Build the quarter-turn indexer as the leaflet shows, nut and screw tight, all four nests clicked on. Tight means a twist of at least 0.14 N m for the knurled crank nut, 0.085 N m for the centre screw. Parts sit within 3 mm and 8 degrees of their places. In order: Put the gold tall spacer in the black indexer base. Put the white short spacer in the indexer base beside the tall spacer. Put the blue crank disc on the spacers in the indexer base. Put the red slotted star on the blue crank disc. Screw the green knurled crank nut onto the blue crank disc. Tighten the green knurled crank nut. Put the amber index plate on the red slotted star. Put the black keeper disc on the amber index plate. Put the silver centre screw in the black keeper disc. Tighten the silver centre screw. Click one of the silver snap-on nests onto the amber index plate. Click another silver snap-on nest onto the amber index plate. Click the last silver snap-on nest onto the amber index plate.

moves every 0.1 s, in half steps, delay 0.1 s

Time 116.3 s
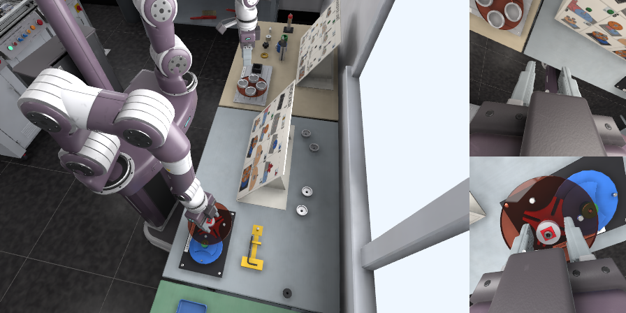C557 R473716321519598491455500411049e456590328 L506655456500600500508500400038e464548431

R508466485500498500504
R523438469
R543452445500496500500
R558486424501494502500
R568504415501496504500
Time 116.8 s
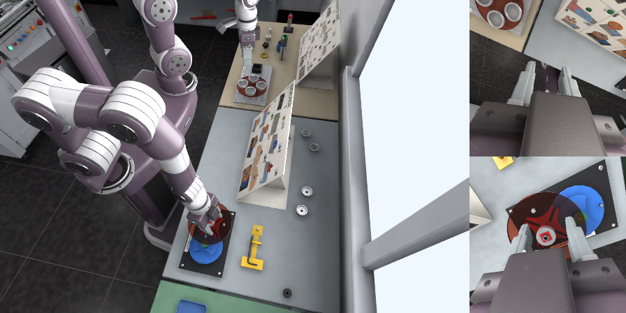C557 R477708316519598491457500410053e454583324 L506655456500600500508500400038e464548431

R565508420
R540506450501500502500
R513500480
R509500489500504500500e510504491
R535506468503514503500e522518481 Le505496503
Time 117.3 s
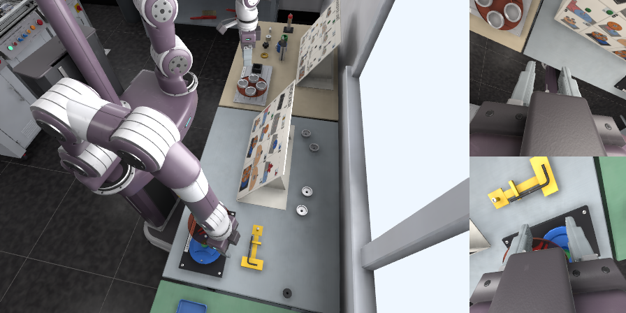C557 R490709300516598493459501409053e460586314 L506655455499600500508500400038e464548431

R563512443505526509500e541534468
R579518434508538512500
R584524437507550509500
R587526441502556501500
R586526443497558497500
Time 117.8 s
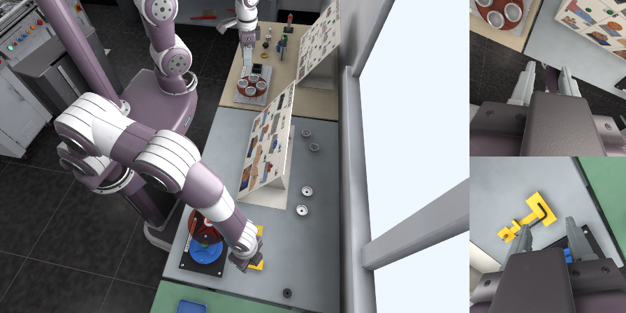C557 R506713288507600495436501423053e470596307 L506655456500600500508500400038e464548432

R586526443492558494500
R588526442488560493500
R588528442485560492500
R577526448488552493500
R543514469492530494500
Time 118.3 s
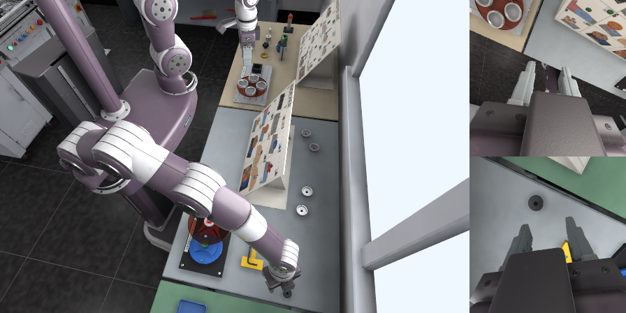C557 R529721272504599484405499467053e480618304 L506655456500600500508500400038e464548432

hold
R502496501
R499498502
hold
hold
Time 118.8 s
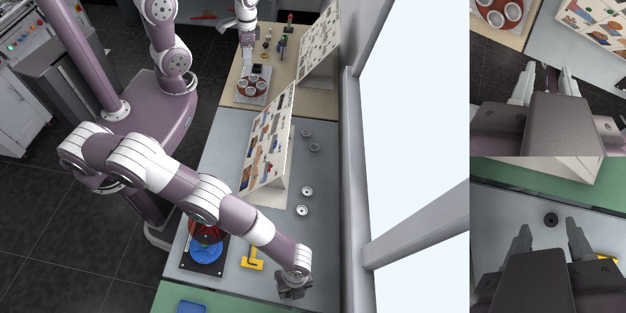C557 R535723268504598480402500480053e481626304 L506655456500600500508500400038e464548432

R496526495498500501494
R494550493498500501488
R493550496
R495532497
R498518499
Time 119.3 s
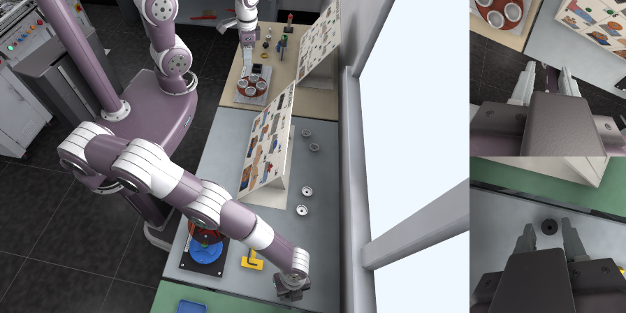C557 R534731267504598479402500480041e481634303 L506655456500600500508500400038e464548432

R498512501
R498508501
R498504501
R498502501
hold
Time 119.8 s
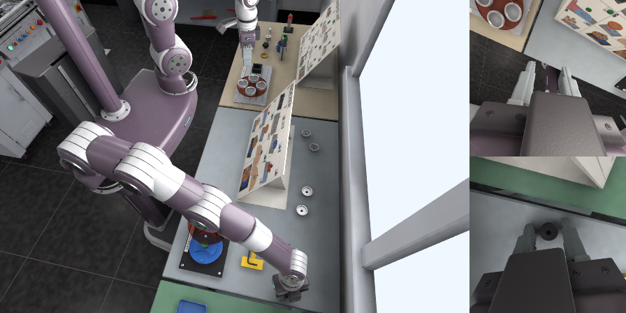C557 R534734267504598479402500480042e481637303 L506655456500600500508500400038e464548432

hold
R498500501
hold
hold
R498500501500500500460
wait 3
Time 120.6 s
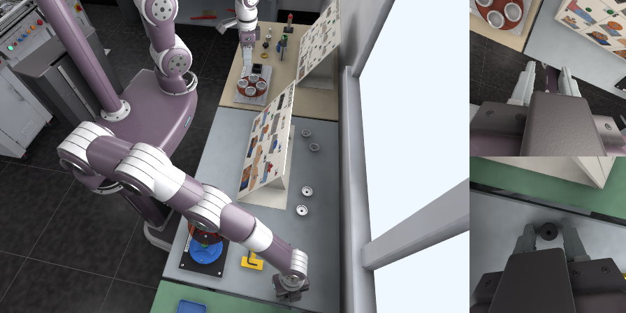C557 R534734267504598479402499480042e481638303 L506655456500600500508500400038e464548432

hold
hold
R500498500
R498488501
R498474499
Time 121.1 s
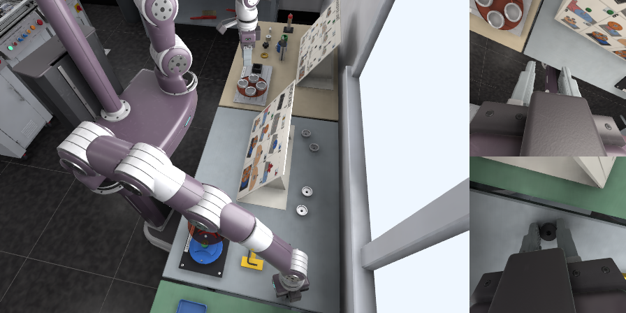C557 R534734267504598479402499480027e481638303 L506655456499600500508500400038e464548432

R498456499
R496450501
R498464501
hold
hold
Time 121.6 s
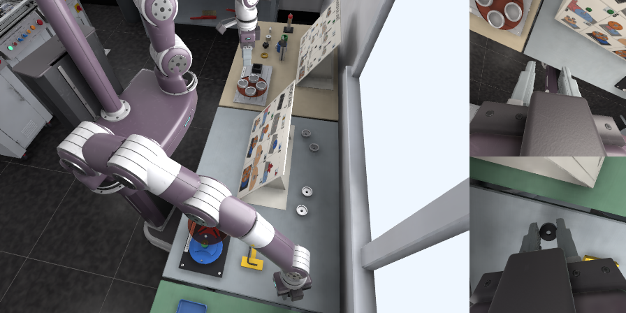C557 R534726267504598479402500480027e481628303 L506655456500600500508500400038e464548432

hold
R473476522502470499500
R446456546502442499500
R431444558502428499500
R427446560503428503500
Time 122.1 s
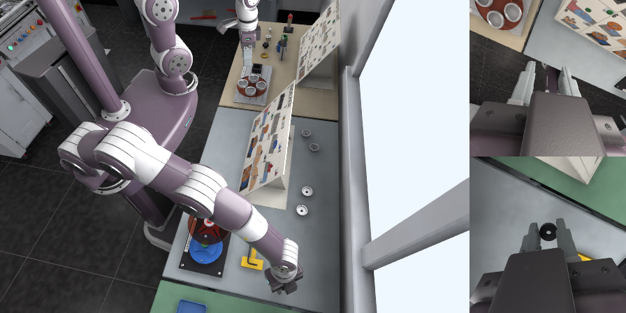C557 R528720273510598482411501455027e479617304 L506655456499600500508500400038e464548432

R429448559501430504500
R429454559501436504500
R425458560501446502500
R421464561500458500500
R418470564499474498500
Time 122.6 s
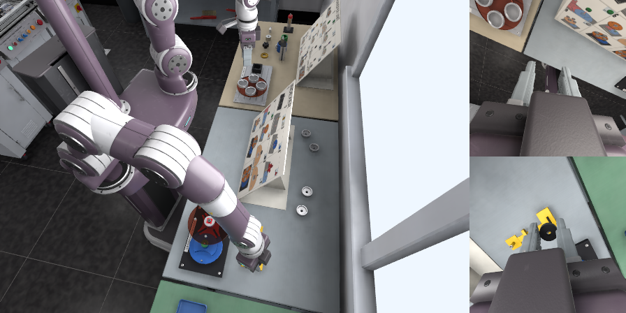C557 R509708289518598490449500414027e469593309 L506655456499600500508500400038e464548432

R419478566499488498500
R426486562499502498500e431482550 Le500498500
R430492561499512498500e407504561 Le500496500
R430498561500524500500e406514564 Le500496500
R430504563502534501500e426512554 Le501496502
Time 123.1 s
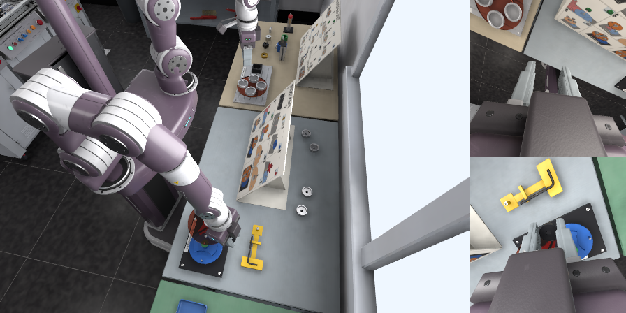C557 R490704305520597489451500413027e452585320 L506655456499600500508500400038e465547432

R430510563503540503500e456502543
R430514563503546503500e485492535
R435514559503546503500 Le495506497
R460510536504530501500e501496518
R475508513e512496505 Le495506495
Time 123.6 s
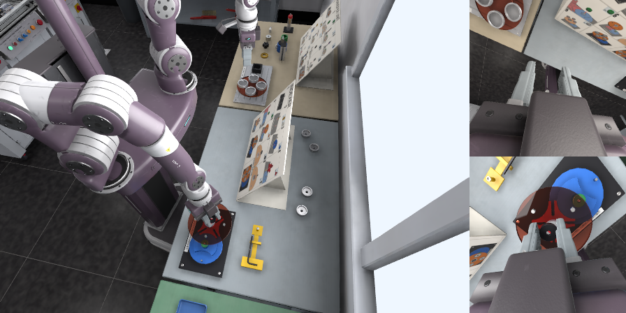C557 R474706320514597483423500437027e439585332 L506655456499600500508500400038e465547432

Re514492498
hold
hold
hold
R499520498498500501500
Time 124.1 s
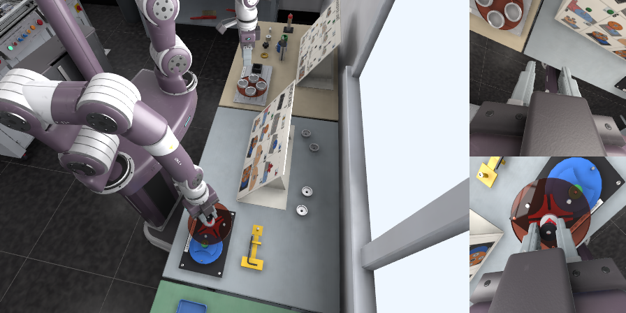C557 R473706321513598484421501438027e441585332 L506655456500600500508500400038e465547432

R497540497
R497540497
R498524501
R498510501500500500500
hold
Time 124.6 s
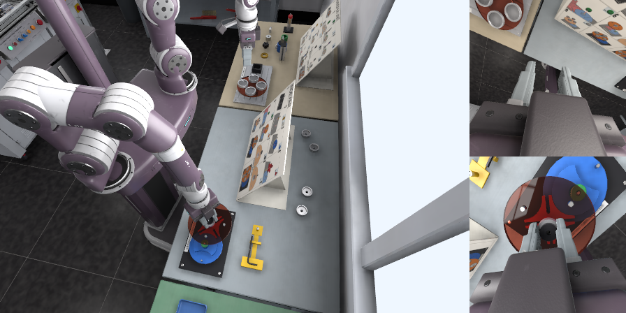C557 R472713321513598483421500438027e446590332 L506655456500600500508500400038e465547432

hold
hold
R499502498500500500514
R499500498
hold
R498498499
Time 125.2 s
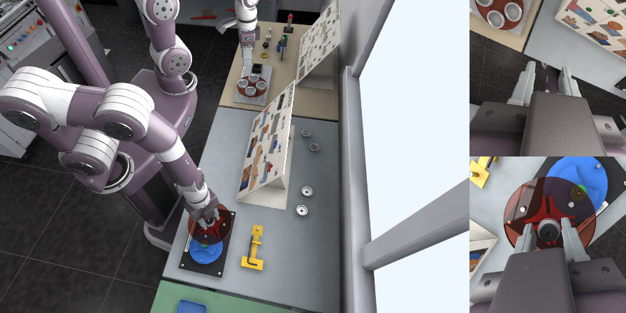C557 R473713321513598483421500438041e446590332 L506655456500600500508500400038e465547432

hold
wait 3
R518470497500484500504e521470494 Le500502500
R538446496501464502507
R560460494502446501500
R568486492502438501500
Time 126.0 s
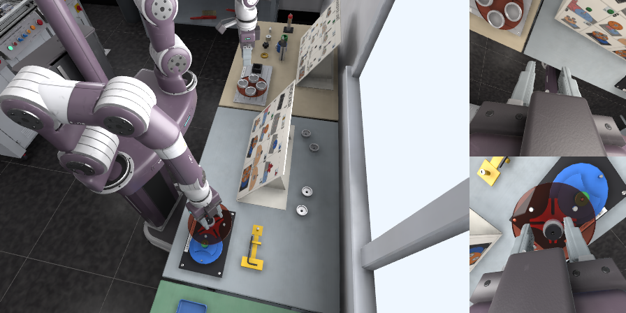C557 R476708320515598485429499429048e449584331 L506655456500600500508500400038e465547432

R548498493501456502500
hold
R502498499e488504501 Le502500499
R498498501499500498500e482504503
R498498501e482506503 Le500498500
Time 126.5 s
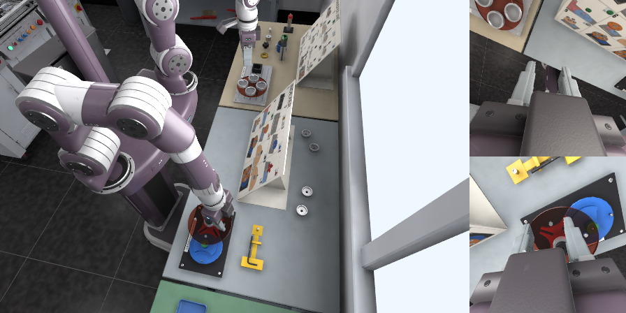C557 R486706319517598490453499412048e455583328 L506655456499600500508500400038e465547432

Re488502501
Re486504502 Le500498500
hold
Re482506503 Le500498500
R498498499e476510503 Le500498500
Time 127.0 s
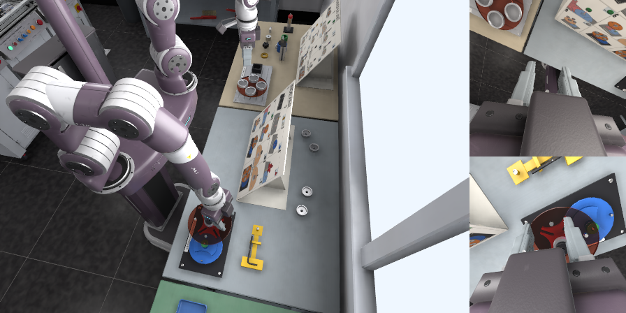C557 R486706319517598490454499411048e452585329 L506655456500600500508500400038e465547432

R502498499500498500504e478512502 Le500498500
R524506497501482504500e530506490 Le500498500
R550516492505464509500e595502476 Le500502500
R570528489504460513500e622510468 Le500504500
R580540490504472515500e602538478
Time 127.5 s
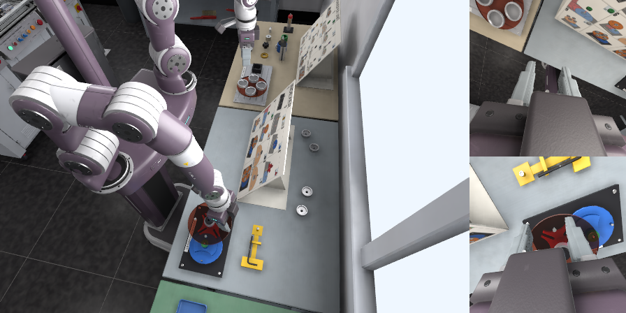C557 R491708319515599494465500406052e458586327 L505654456500600500508500400038e465547432

R584546497505488517500e580562490
R586546505506508515500
R577538508505520511500
R545520506
R513504503500506500500
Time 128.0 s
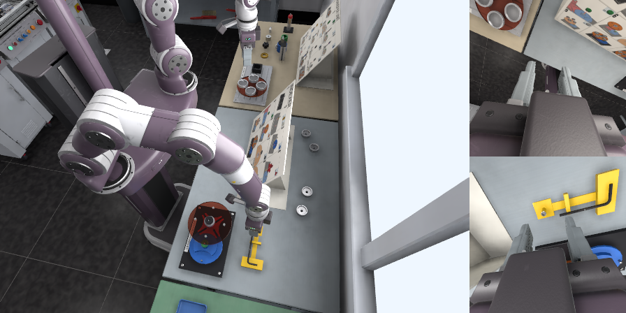C557 R513719318500600500470500405052e478601324 L506655456500600500508500400038e464548432

hold
hold
hold
hold
R501524498500500500477
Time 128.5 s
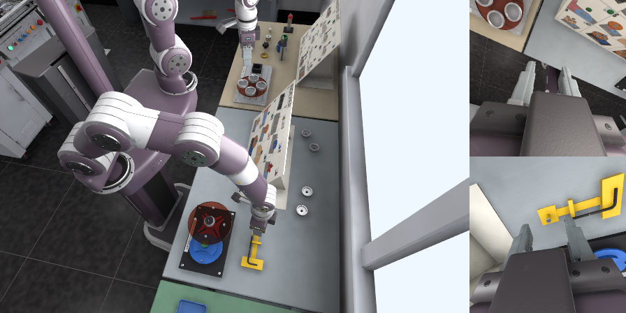C557 R514720319500600500468500405052e479602325 L506655456500600500508500400038e464548432

R501550498500500500471
R498554499
R498542499
R498524499
hold
